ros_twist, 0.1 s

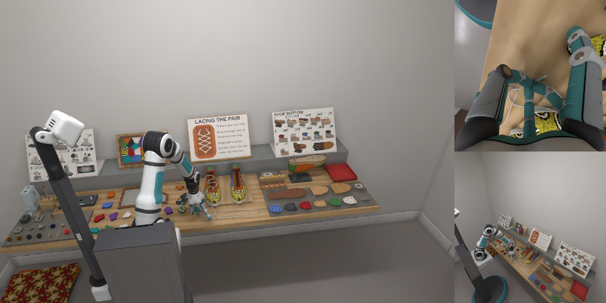R 436 -176 33, 0 0 -100, 89 -45 0, 0, tips 0 -8 133, 89 -29 145, 6 8 133, -4 2 132, -99 -32 140. Base. Camera -833 -279 1203, 85 -6 -53, -10 -99 -5

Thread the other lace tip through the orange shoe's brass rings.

twist: {linear: {x: 0.035, y: -0.018, z: 0.057}, angular: {x: 0.11, y: 0.01, z: -0.83}}
gripper: {position: 0.000}
thumb: {thumb_x: 0.000, thumb_y: 0.000, thumb_z: 0.000}
index: {index_x: 0.000, index_y: 0.000, index_z: 0.000}
middle: {middle_x: 0.000, middle_y: 0.000, middle_z: 0.000}
ring: {ring_x: 0.000, ring_y: 0.000, ring_z: 0.000}
little: {little_x: 0.000, little_y: 0.000, little_z: 0.000}
cmd_vel: {linear: {x: 0.000, y: 0.000}, angular: {z: 0.00}}
